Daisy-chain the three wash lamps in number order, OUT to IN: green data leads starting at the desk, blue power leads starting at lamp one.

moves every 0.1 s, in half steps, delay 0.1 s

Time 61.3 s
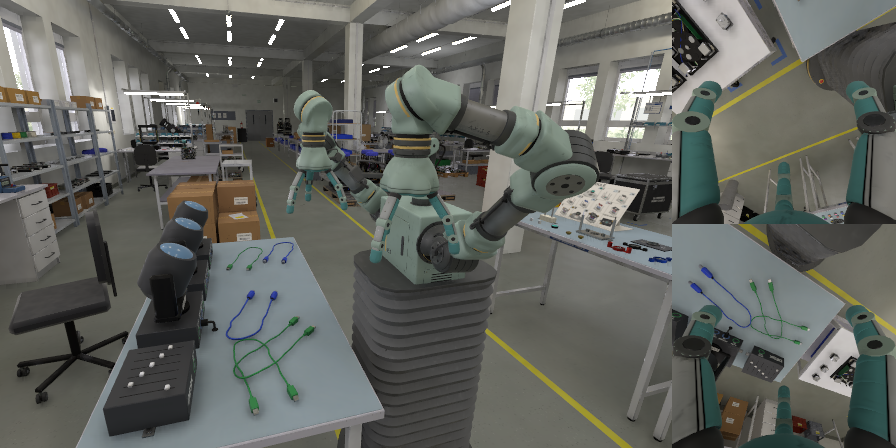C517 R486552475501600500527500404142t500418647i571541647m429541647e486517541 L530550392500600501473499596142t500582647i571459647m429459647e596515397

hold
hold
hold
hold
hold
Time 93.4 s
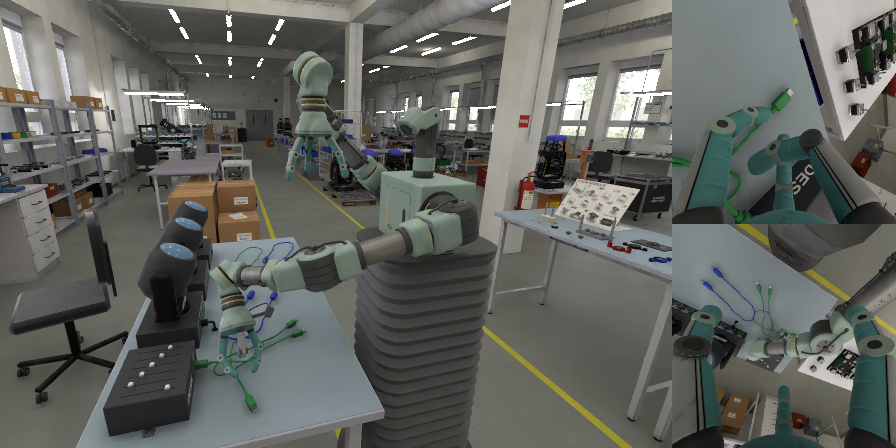C517 R486531476501600500527500404142t500418647i571541647m429541647e487496541 L446645427528577442534436431036t500472602i521487647m478487646e492580435

L512516482500492500500
L516532469500486500500
L520542459500484500500
L524546458500486500500
L523544465
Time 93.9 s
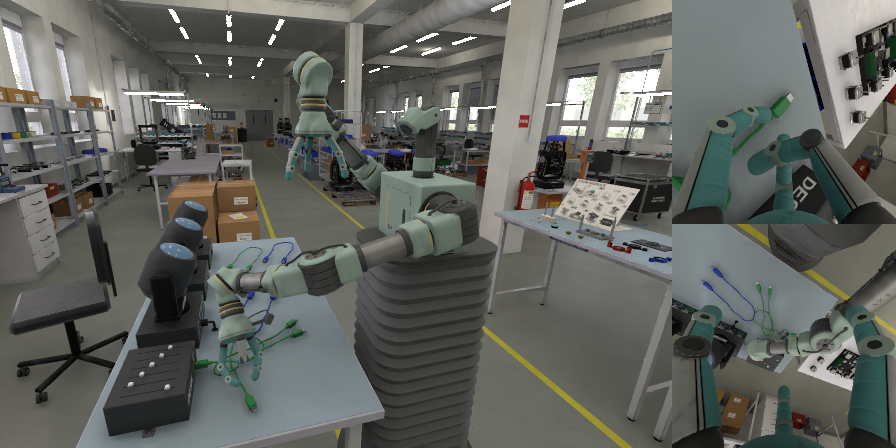C517 R486531476501600500527500404142t500418647i571541647m429541647e487496541 L448650422533577445539436434036t500472602i521487647m478487646e494585435

L520534476
L515522486
L511510493
hold
hold
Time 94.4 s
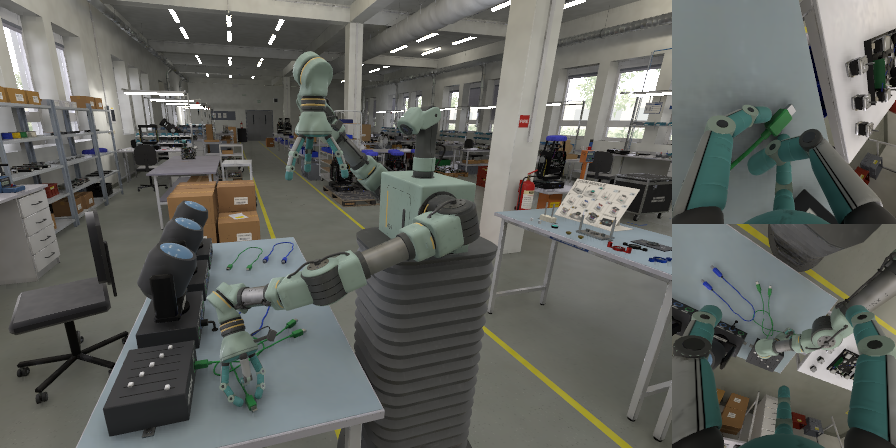C517 R486531476501600500527500404142t500418647i571541647m429541647e487496541 L450657418534577446540436435036t500472602i521487647m478487646e495588433

hold
hold
hold
hold
L507494502
hold
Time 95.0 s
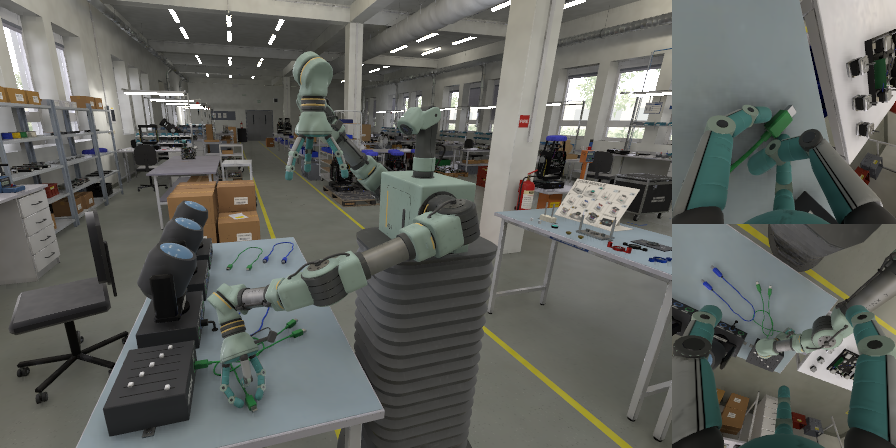C517 R486531476501600500527500404142t500418647i571541647m429541647e487496541 L450657418534577446540436435036t500472602i521487647m478487646e495588433

hold
hold
hold
Li486508499m513508499
hold
Li485509498m514508499
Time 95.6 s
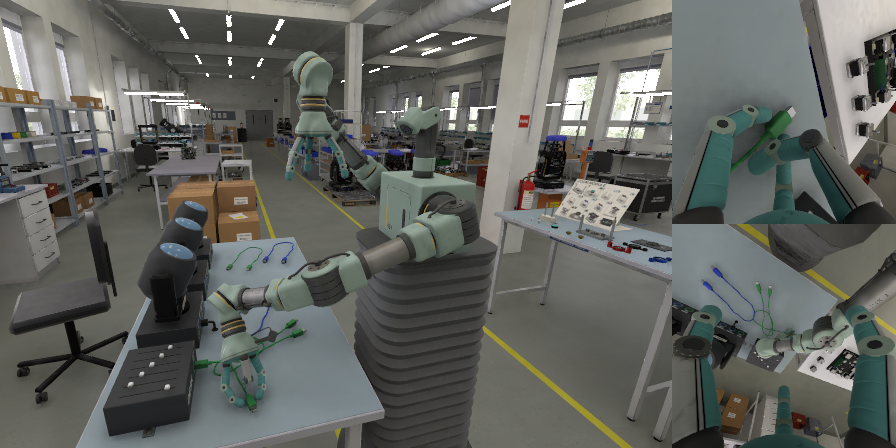C517 R486531476501600500527500404142t500418647i571541647m429541647e487496541 L450657418534577446540436435026t500472602i515492647m484492647e495588433

Li484509495m516508496
Li480509491m518507494
Li481507491m520505492
Li481504492m520503492
Li482501493
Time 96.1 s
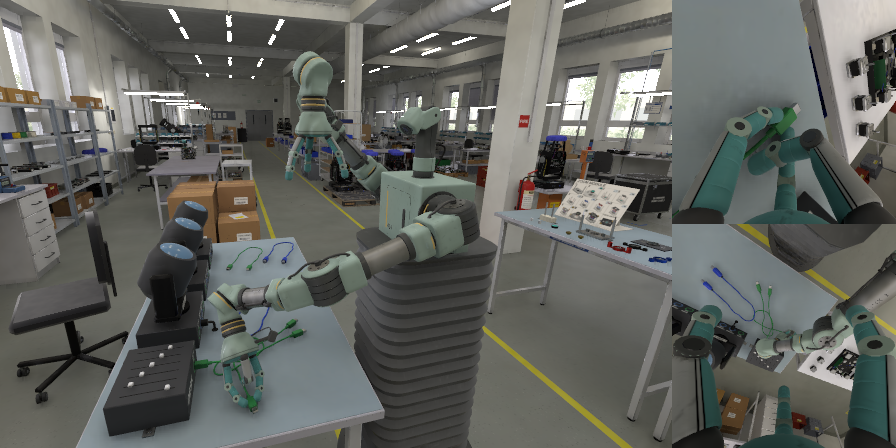C517 R486531476501600500527500404142t500418647i571541647m429541647e487496541 L450657418534577446540436435022t500472602i513499648m485497649e495588433

hold
hold
L504476501498500501500
L504456505498502501500
L496434522499516502500
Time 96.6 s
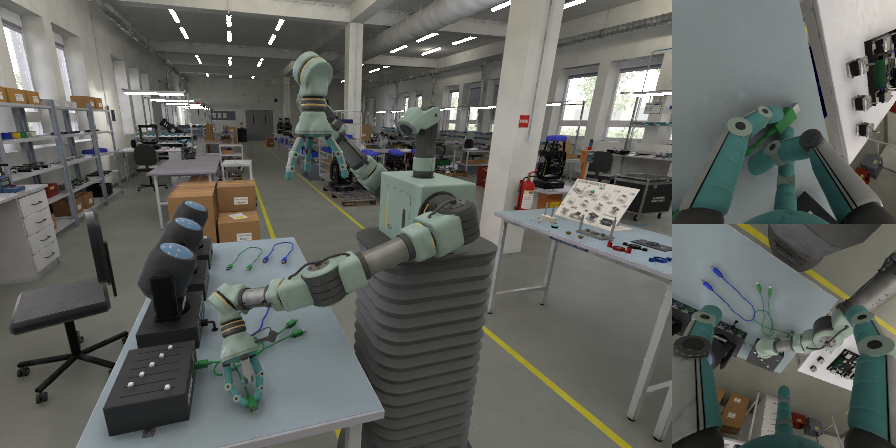C517 R486531476501600500527500404142t500418647i571541647m429541647e487496541 L450655418534577445540436435022t500472602i514498649m486496649e495586431

L487426545499532502500
L477436567499548502500
L470454581499560502500
L468474588499566502500
L467484590499568502500
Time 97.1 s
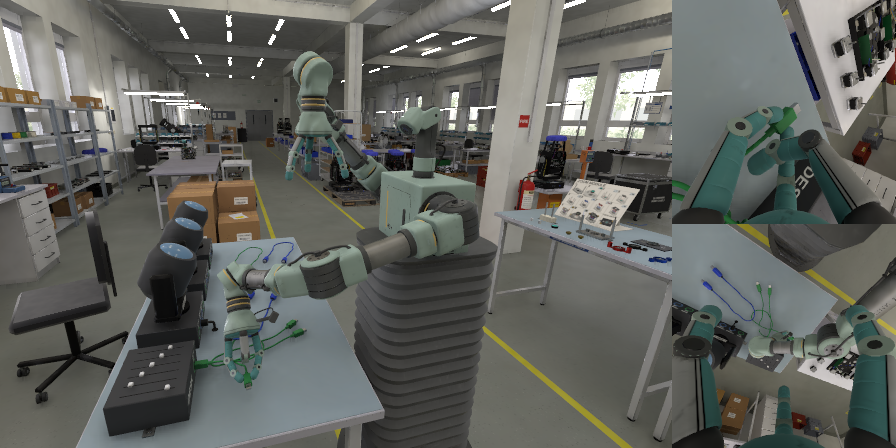C517 R486531475501600500527500404142t500418647i571541647m429541647e487496541 L446644427517576438523436427022t500472602i514498649m486496649e494580429

L465492591499568502500
L466494588501568502500
L466496586501570502500
L466498586501570504500
L466502588501570504500
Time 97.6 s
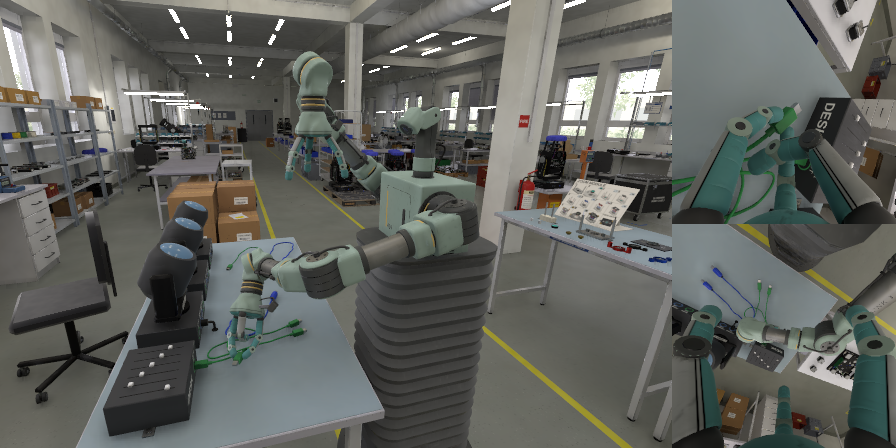C517 R486531476501600500527500404142t500418647i571541647m429541647e487496541 L437643445485576437487436425022t500472602i514498649m486496649e494584432

L464502587501570504500
L466506586502570501500
L463506585502570501500
L463508585502570501500
L463510585503570503500
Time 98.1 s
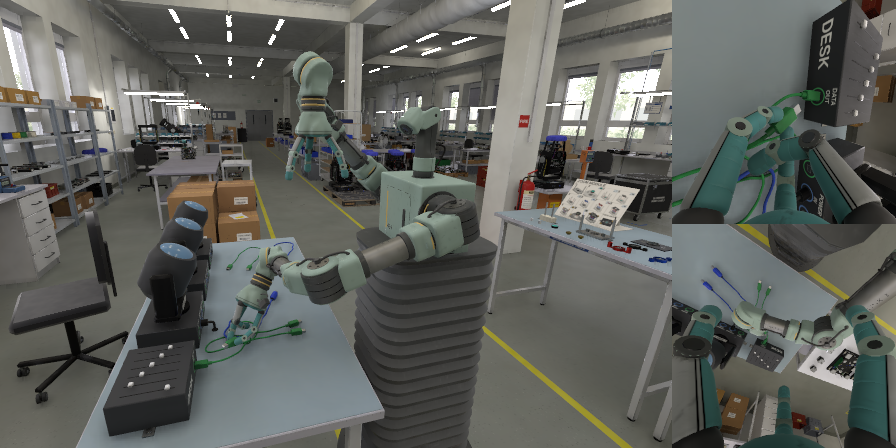C517 R486531476501600500527500404142t500418647i571541647m429541647e487496541 L429645463457577453454436438022t500472602i514499649m486496649e495588434

L461512583503570503500
L455514579503568503500
L443520565502562501500
L435524549502552501500
L439522527502534501500
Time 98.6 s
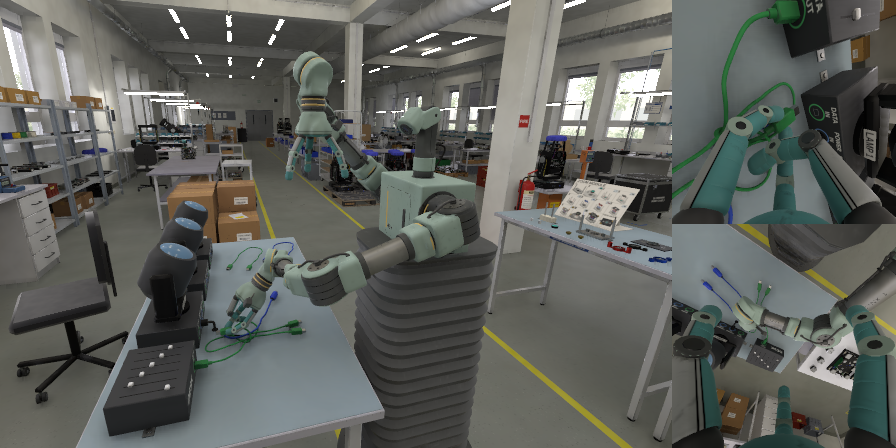C517 R486531476501600500527500404142t500418647i571541647m429541647e487496541 L419648479440577479432436464022t500472602i514500649m487494649e495589436

L453518509
L473510499502506501500
L489504499502502501500
hold
hold
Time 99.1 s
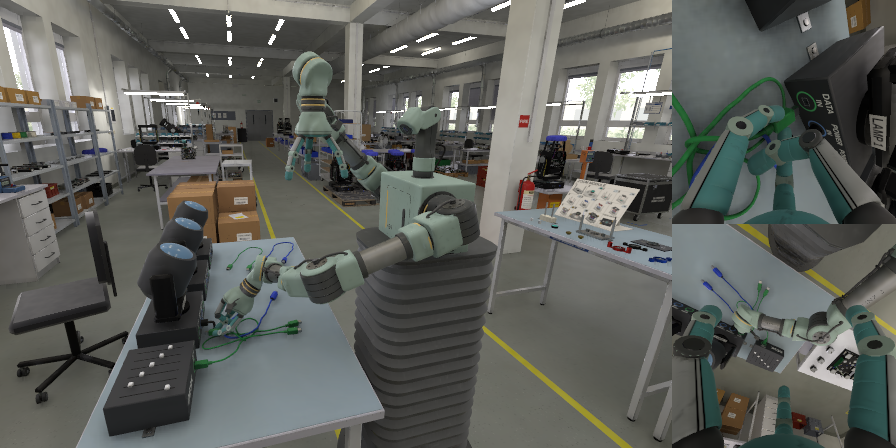C517 R485531476501600500527500404142t500418647i571541647m429541647e487496541 L411652481437577487429436470022t500472602i514500649m487493650e494589438

L502496501
hold
hold
hold
L501498502
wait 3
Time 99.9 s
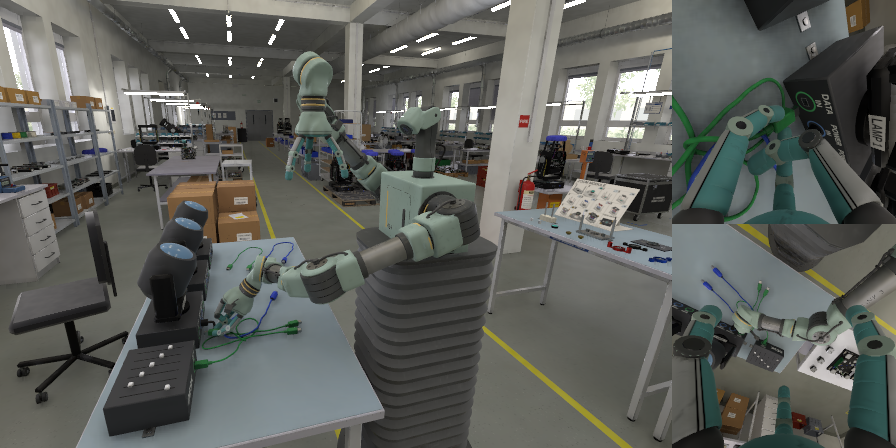C517 R486531476501600500527500404142t500418647i571541647m429541647e487496541 L410652481437577487429436470022t500472602i514500649m487493650e494589439

L502496499505494503500
L500496500509486504500
L500496500512480507500
L501496502514478506500
L501496504514478506500
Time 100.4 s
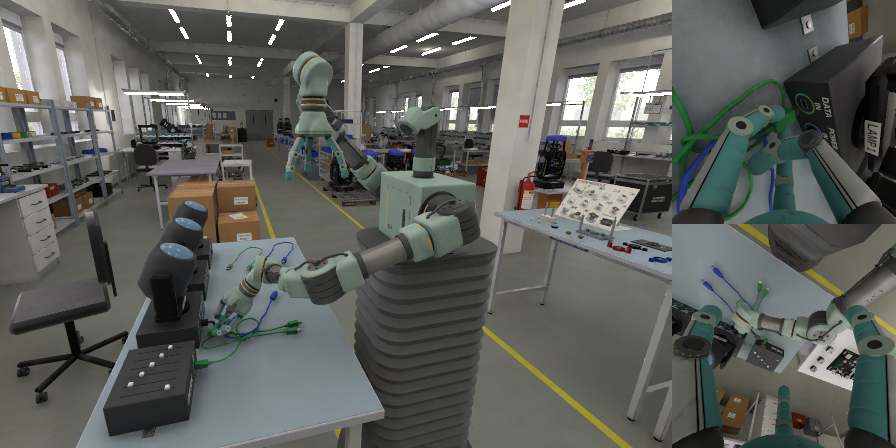C517 R486531476501600500527500404142t500418647i571541647m429541647e487496541 L410652481436576486434436461022t500472602i515500649m487493650e495591439

L501494502514478506500
L501494502513478509500
L501494502513478509500e499504513
L501496502510484506500
hold
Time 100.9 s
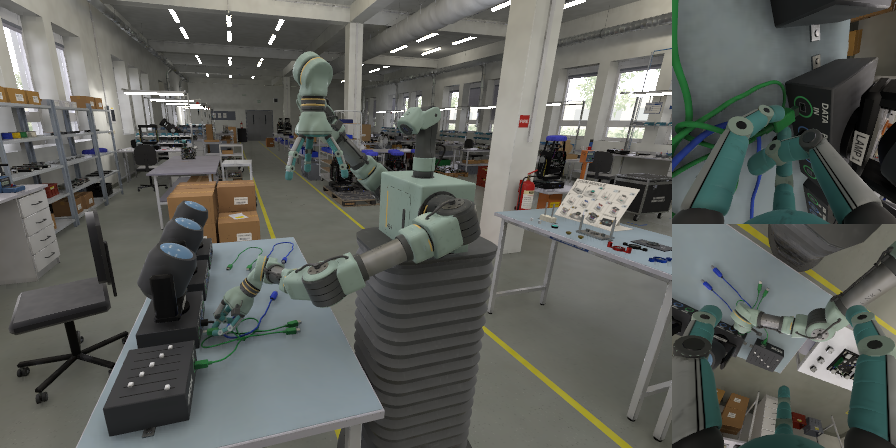C517 R486531476501600500527500404142t500418647i571541647m429541647e486496541 L409651481435574483444438446022t500472602i515501648m487493650e495592440

L502496501
hold
hold
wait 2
L498496501502500501500
L493496498505502503500
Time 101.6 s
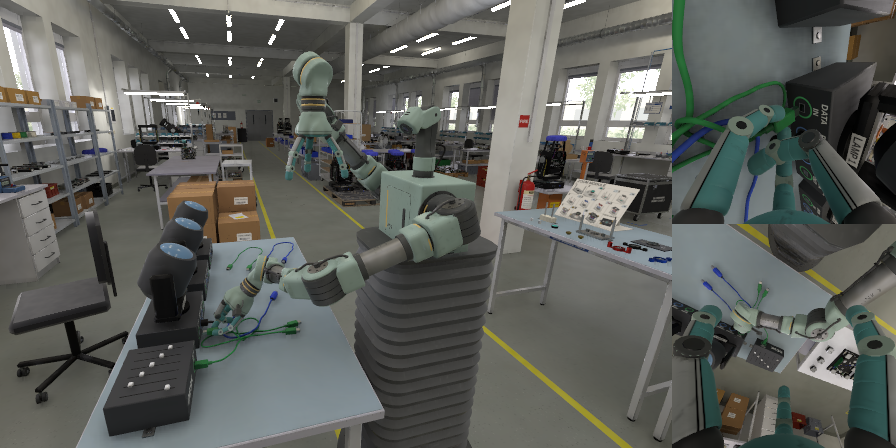C517 R486531476501600500527500404142t500418647i571541647m429541647e486496541 L409651481435574484445438444022t500472602i515501648m487493650e495592441

L491496496
L493496496504502501500
L493496498
L493496498
L491496496
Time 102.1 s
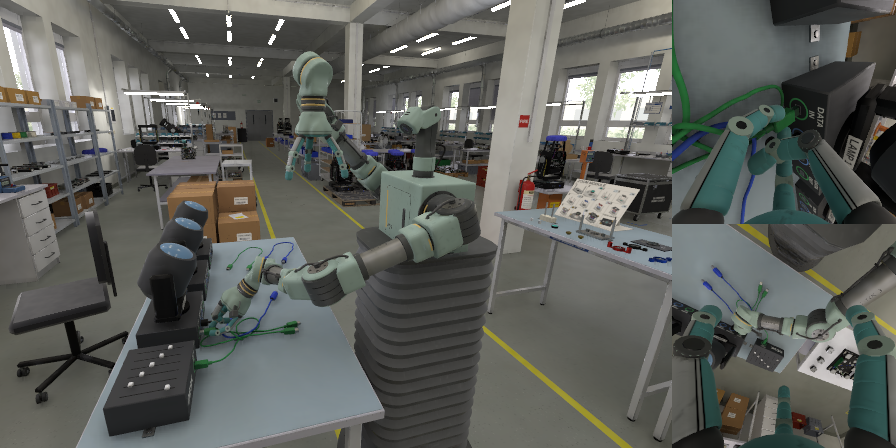C517 R486531476501600500527500404142t500418647i571541647m429541647e486496541 L407651480434574486444439443022t500472602i515501648m487493650e495592440

L488496495
L486496495
L486494494
hold
L490496494
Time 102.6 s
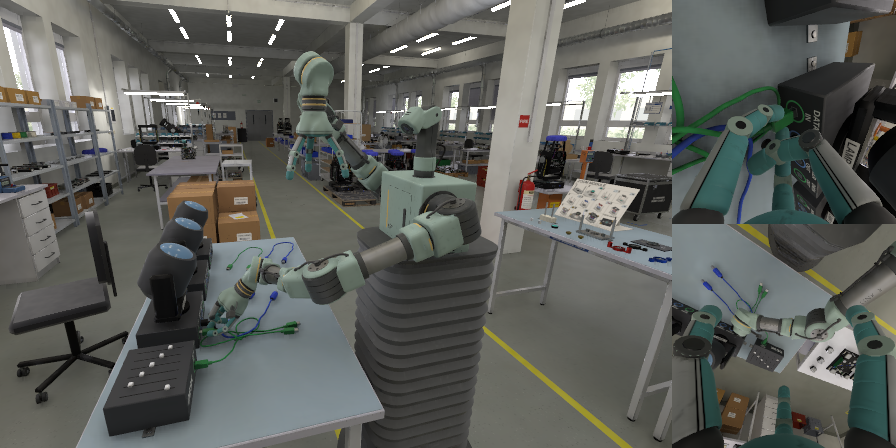C517 R486530476501600500527500404142t500418647i571541647m429541647e486496541 L406651480434574486444440443023t500472602i515500649m489490649e494591441

hold
hold
hold
hold
Li485499495m512507494
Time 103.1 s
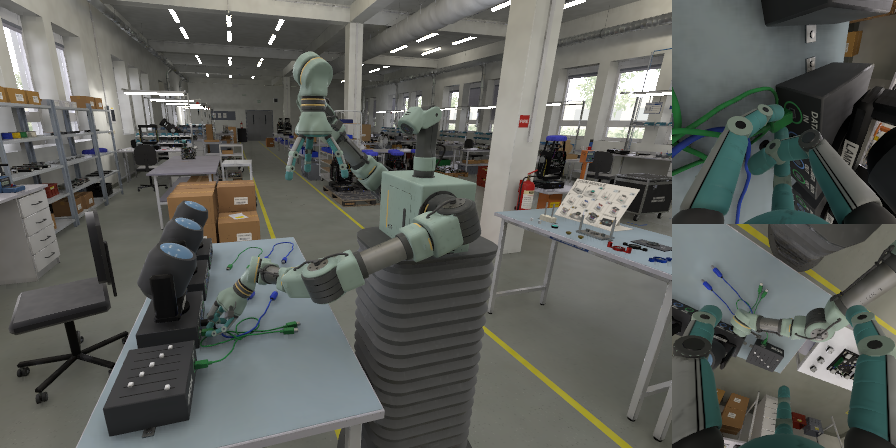C517 R486531476501600500527500404142t500418647i571541647m429541647e486496541 L405651480434574486444440443023t500472602i516500649m489490649e494591441

Li511494500m489494500
Li513493500m487493500
Li512493499m488494499
Li509494500m492496500
Li499496499m499501499
Li495496499m501503499
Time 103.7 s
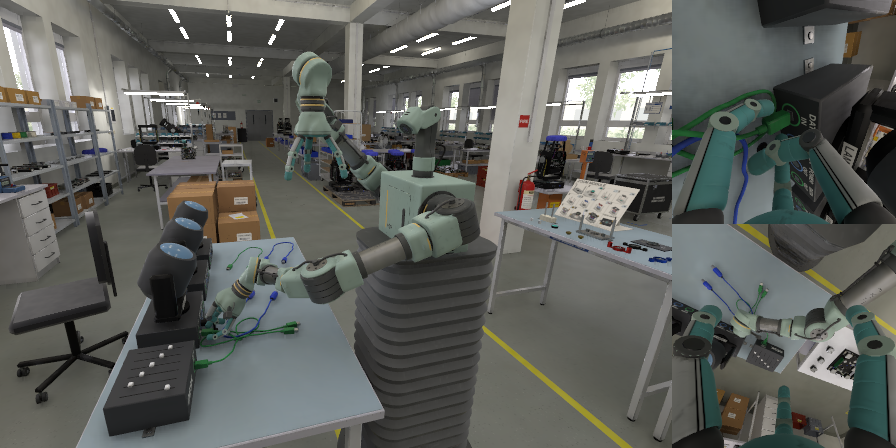C517 R485531476501600500527500404142t500418647i571541647m429541647e486496541 L404651479434574486444440443041t500472602i528492648m477483649e494591441

Li494497499m502504498
Li496498499
Li495498499
Li493497498
Li492497498
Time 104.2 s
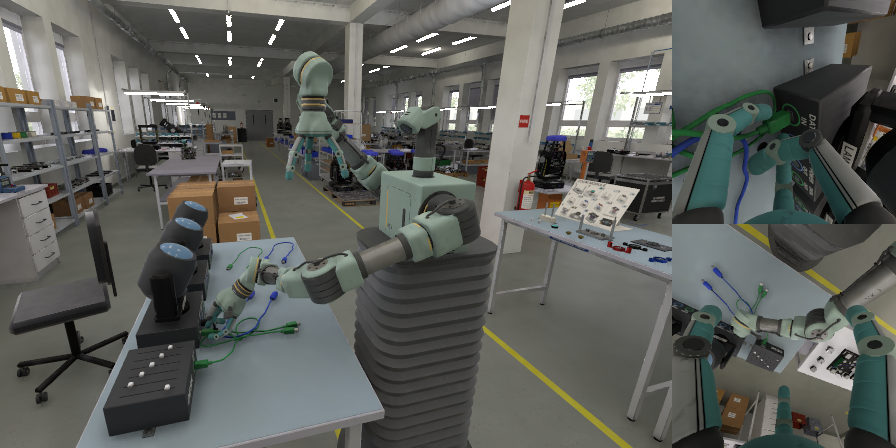C517 R486531476501600500527500404142t500418647i571541647m429541647e486496541 L404651479434574486444439443036t500472602i522489647m479487647e494591441

Li493497498
Li495499498
Li499501499
Li502503500
Li505505501
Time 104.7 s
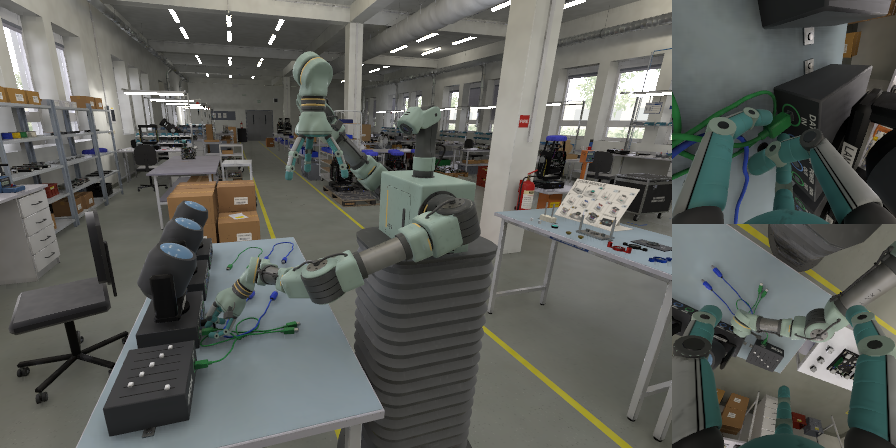C517 R486531476501600500527500404142t500418647i571541647m429541647e486496541 L404651479434574486444439443034t500472602i519488646m479487647e494591441

L503496503498500501500i507505502
L505498505493506498500i506503502
L507498504486512495500i502500502
L509500504481518493500i497497500
L512500505479520493500i495496499
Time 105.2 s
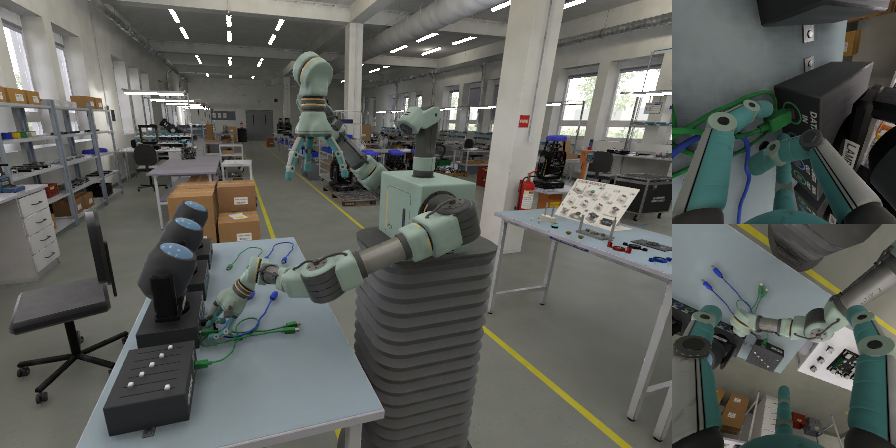C517 R486531476501600500527500404142t500418647i571541647m429541647e486496541 L405651480435574485440438450037t500472602i526491648m479487647e494590442

L512500505479520493500
L512500507481520491500i495497497
L512500507481520491500i495496497
L512500507481518491500i494496496
L512500507479518493500i496497498
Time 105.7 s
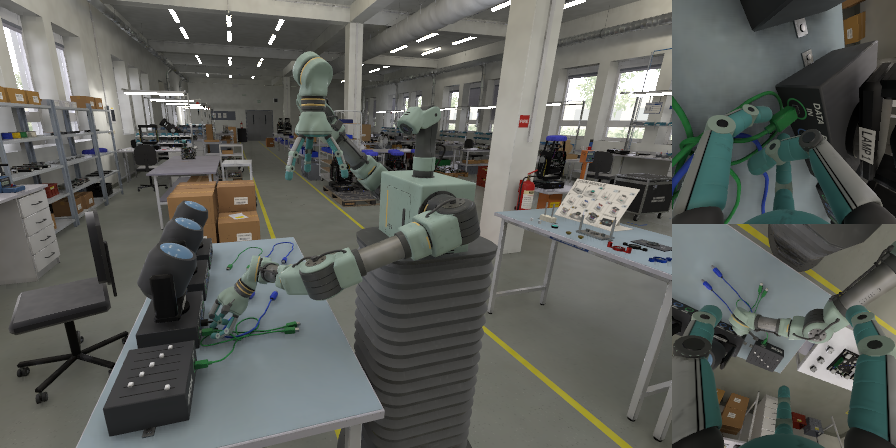C517 R486531476501600500527500404142t500418647i571541647m429541647e486496541 L406652481437576484432436466035t500472602i520486646m479487647e493589443

L512498507481518493500i499500500
Li503503503
Li506506504
Li506509504
Li502503501
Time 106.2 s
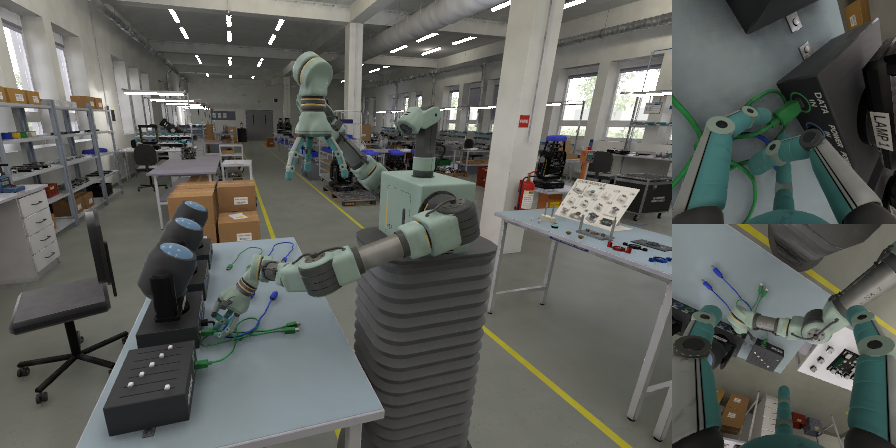C517 R486531476501600500527500404142t500418647i571541647m429541647e486496541 L408652482438577483427436478036t500472602i522489648m479487647e493588444

Li498498499
Li497496498
hold
hold
L504498499
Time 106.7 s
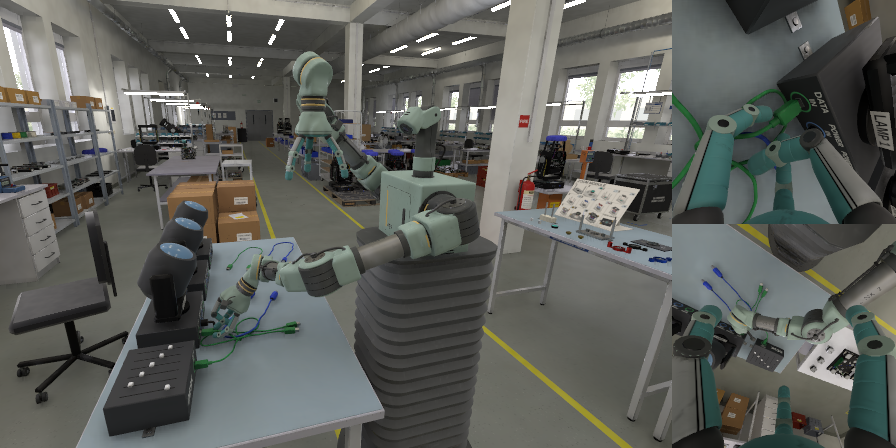C517 R486531476501600500527500404142t500418647i571541647m429541647e486496541 L408652482438577483427436478035t500472602i522488647m479487647e493588444

hold
hold
hold
Li496501500m503502500
Li483509496m516510496
hold
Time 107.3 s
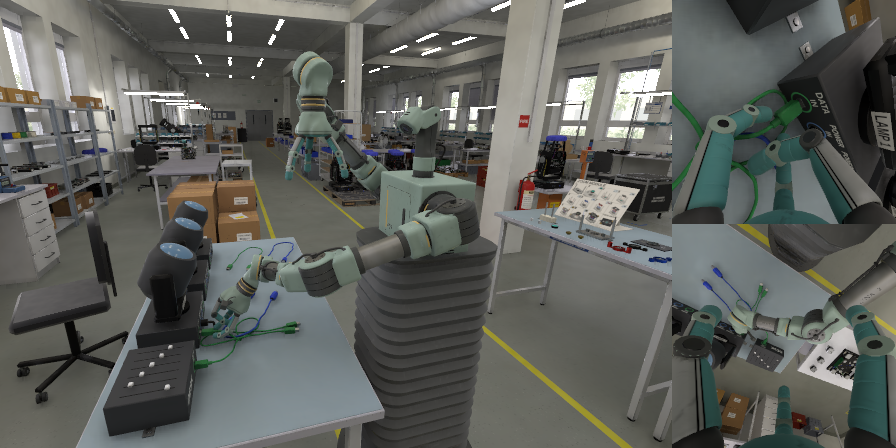C517 R486531476501600500527500404142t500418647i571541647m429541647e486496541 L408652481438577483427436478030t500472602i518489647m482490646e493588443

Li483510495m516510495
Li484511493m515508494
Li483511492m518508493
Lm518507492
L495494497499500502500
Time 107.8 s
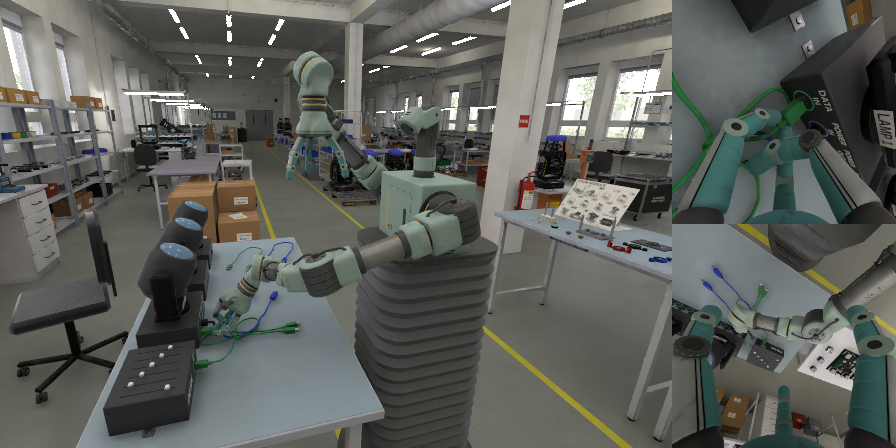C517 R486530476501600500527500404142t500418647i571541647m429541647e486496541 L409652482439577483426436478017t500472602i512495647m492497646e493588443

Li482508491m515506492
Lm514506492
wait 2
L490496494
L486498494
L481496491
L480492489
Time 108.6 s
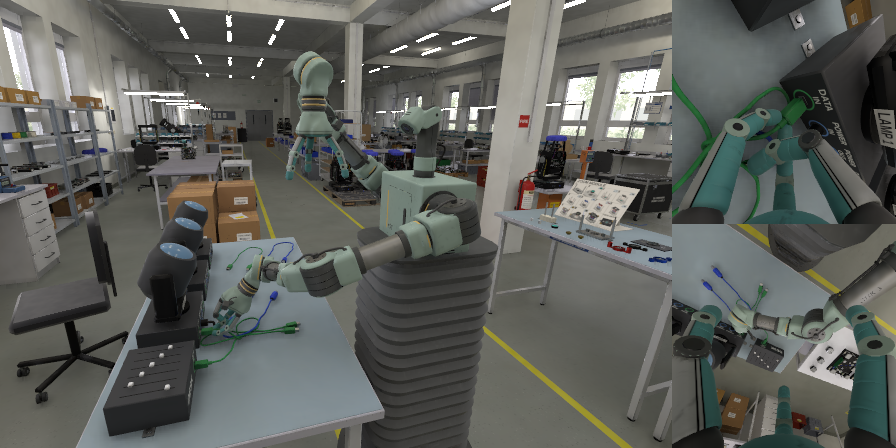C517 R486530476501600500527500404142t500418647i571541647m429541647e486496541 L409653482438577483426436478017t500472602i512495648m492497646e493588444

L479490485
L477488484
L474488482
L474486480
L476488482
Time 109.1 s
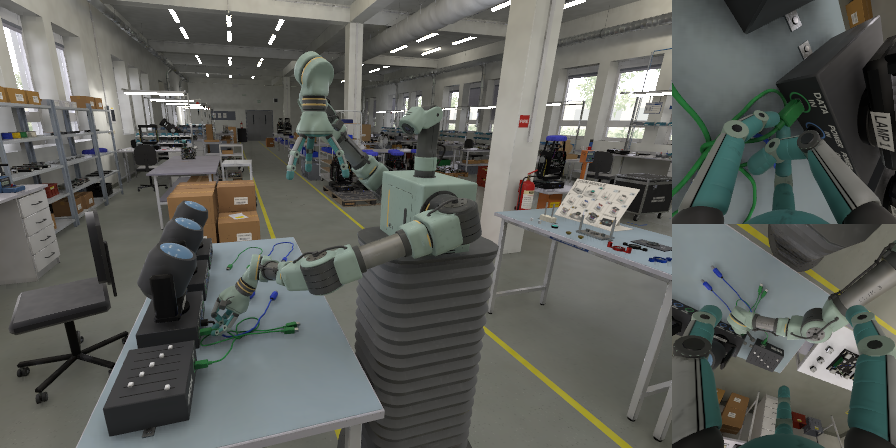C517 R486530476501600500527500404142t500418647i571541647m429541647e486496541 L407652481439577483426436478019t500472602i511491648m492493647e492588445

hold
hold
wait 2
Li500501498m499500498
Li513492500m489494499
Li512494499m488495498
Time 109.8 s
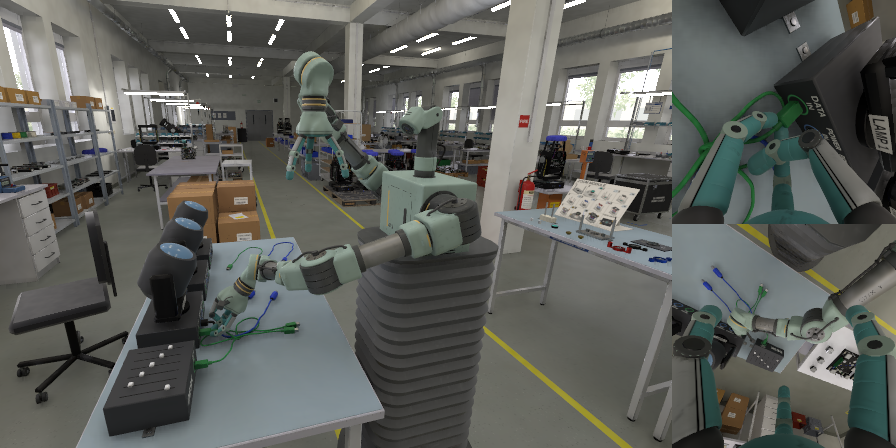C517 R486530476501600500527500404142t500418647i571541647m429541647e486496541 L406651481439577483426436479024t500472602i511486648m490488647e492587445

Li516497499m486498498
Li507500501m484500499
Li499502501m493500501
L506494500i495504500m501501502
Li496504499m506502501
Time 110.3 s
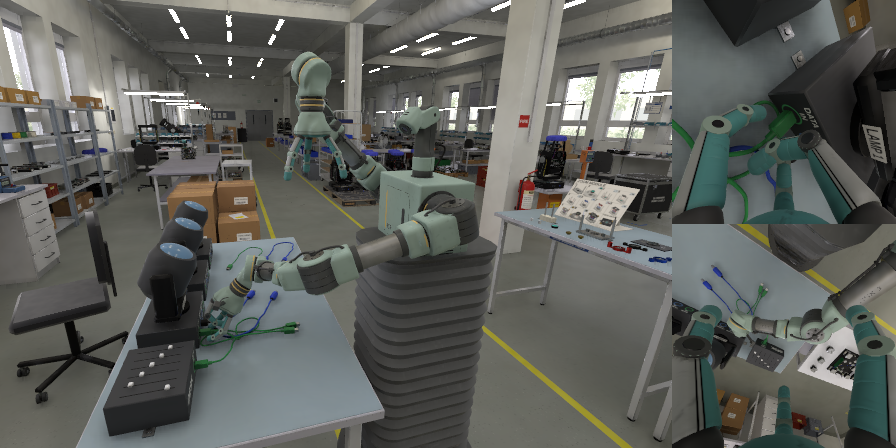C517 R485531476501600500527500404142t500418647i571541647m429541647e486495541 L404651479438576482427435479043t500472602i524484649m472485646e492587445

Lm506503500
Li500502499
hold
hold
hold
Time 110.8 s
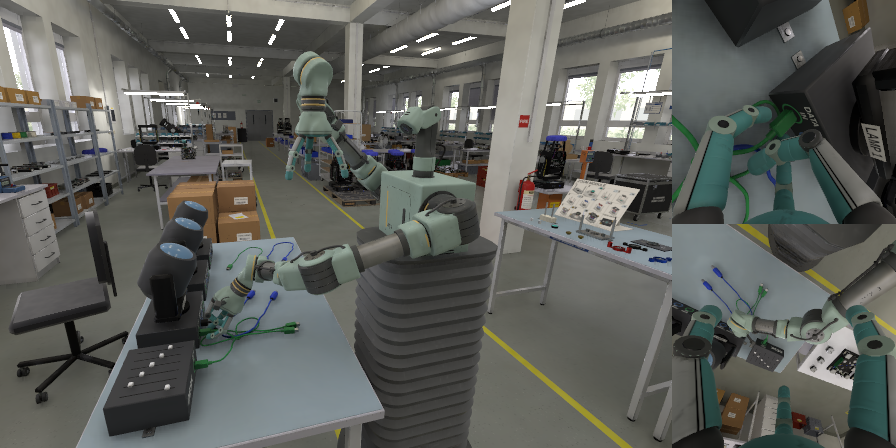C517 R485531476501600500527500404142t500418647i571541647m429541647e486496541 L404651479438576482427435479036t500472602i521488647m478487647e492587445

hold
hold
L516482504
L529466509
L559444517501500498500
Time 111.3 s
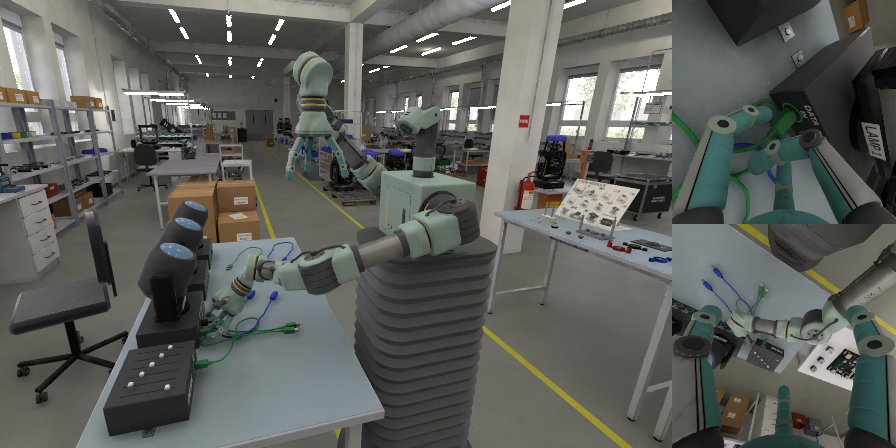C517 R486531476501600500527500404142t500418647i571541647m429541647e486496541 L406649479438576482427435479035t500472602i521488647m478487647e492586443

L586434526500498494500
L611442536503496489500e500466461
L628460542504494484500e499474473
L636478543505492480500
L641492546506492478500
